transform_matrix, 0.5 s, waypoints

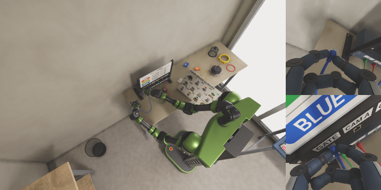R 782 9 1016, 64 -20 -74, -57 -77 -29, 0, tips 0 -9 146, 12 13 148, -12 -22 98. L 742 205 1023, 68 -24 -70, 2 -94 35, 0, tips 0 6 144, 12 -16 146, -12 22 97. Base. Camera 141 541 2552, 36 -27 -89, -68 -73 -5
right matrix: 0.515 -0.566 0.643 0.782 -0.604 -0.773 -0.196 0.009 0.608 -0.287 -0.740 1.016; gripper: 0.000; thumb: 0.000 -0.009 0.146; index: 0.012 0.013 0.148; middle: -0.012 -0.022 0.098
left matrix: 0.737 0.023 0.675 0.742 0.250 -0.938 -0.240 0.205 0.628 0.346 -0.697 1.023; gripper: 0.000; thumb: 0.000 0.006 0.144; index: 0.012 -0.016 0.146; middle: -0.012 0.022 0.097
base: 0.000 0.000 0.000

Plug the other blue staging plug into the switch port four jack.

right matrix: 0.518 -0.563 0.644 0.786 -0.602 -0.775 -0.193 0.008 0.608 -0.287 -0.740 1.014; thumb: 0.000 -0.001 0.142; index: 0.012 -0.005 0.140; middle: -0.012 -0.022 0.097
left matrix: 0.738 0.023 0.674 0.743 0.249 -0.938 -0.240 0.205 0.627 0.346 -0.698 1.022; thumb: 0.000 -0.009 0.136; index: 0.012 0.006 0.137
